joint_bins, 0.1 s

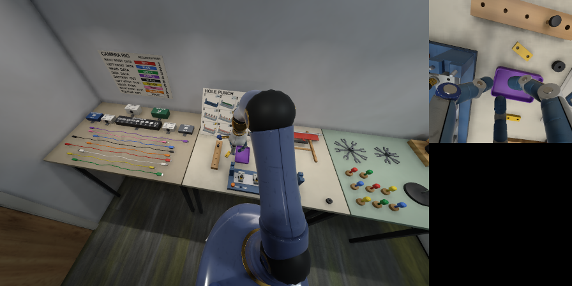R joints -28 36 -14 103 11 42 26, 504 137 116, 0 -1 -100, 96 -29 0, 25, tips 0 -20 146, 18 10 147, -18 10 147. Torso joints 572. Base. Camera 14 165 790, 61 11 -79, 18 -98 0

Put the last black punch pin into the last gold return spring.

124 139 129 107 128 138 136 44 128 128 128 128 128 128 128 128 128 128 128 128 128
